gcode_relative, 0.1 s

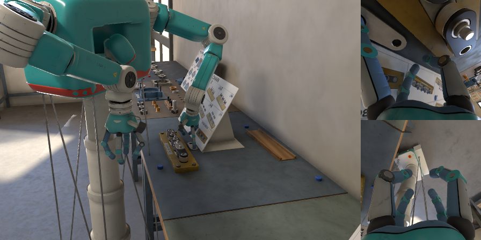R 293 -239 201, -1 0 -100, -90 -43 1, 44, tips 0 -29 123, 29 0 123, 0 29 123, -29 0 123. L 194 342 40, -31 29 -91, -70 -72 1, 12, tips 0 13 123, 98 0 107, 0 -13 123, -96 0 108. Base. Camera 813 -889 597, -44 83 -34, 88 47 -1

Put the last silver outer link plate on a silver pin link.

T2 G91 G1 X2.7 Y-3.4 Z-0.4 A0.0 B0.0 C0.0 S12.3
T2 M100 (index) -1.0 0.0 1.1
